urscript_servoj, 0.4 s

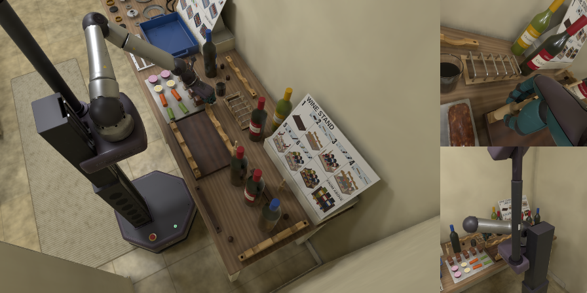R joints -75 73 -59 113 62 20 33, 490 108 126, 2 0 -100, 71 -71 1, 17, tips 15 28 124, 24 60 126, 6 60 126, -10 43 56, -22 42 51. Torso joints 872. Base. Camera 165 -731 1255, 20 44 -87, 89 -45 -2
servoj([-1.3118, 1.2746, -1.0341, 1.9674, 1.0807, 0.3487, 0.5774])
rq_move(210)
set_thumb([0.015, 0.028, 0.124])
set_index([0.024, 0.060, 0.126])
set_middle([0.006, 0.060, 0.126])
set_ring([-0.010, 0.043, 0.056])
set_little([-0.022, 0.042, 0.051])
set_torso([0.872])
set_base([0.000, 0.000, 0.0000])

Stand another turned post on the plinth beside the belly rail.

servoj([-1.2969, 1.2954, -1.0060, 1.9559, 1.1045, 0.3271, 0.5715])
rq_move(251)
set_thumb([0.017, 0.038, 0.122])
set_index([0.023, 0.055, 0.124])
set_middle([0.006, 0.056, 0.124])
set_little([-0.021, 0.041, 0.051])
